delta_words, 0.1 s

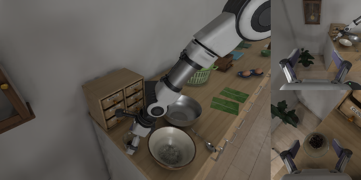R -49 487 357, -45 89 3, 7 0 100, 96. L 55 202 -257, -63 24 74, 76 0 65, 96. Camera 535, -3 56 83, 100 6 0

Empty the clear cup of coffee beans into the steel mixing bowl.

R left 2 down 7 tipaway 0 L right 1 tipaway 0
